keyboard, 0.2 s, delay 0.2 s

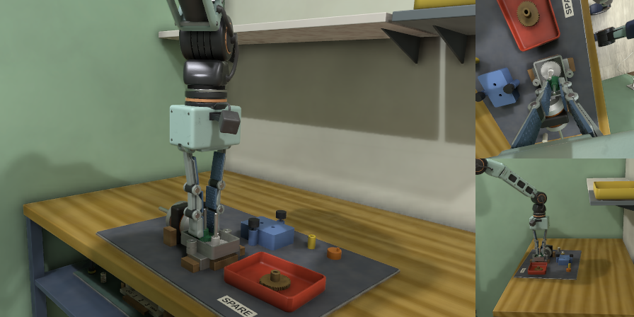R -46 225 633, 0 100 0, -74 0 -68, 19. Base. Camera 288, 1 19 98, 100 -3 0

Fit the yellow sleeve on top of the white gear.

> r7 z8
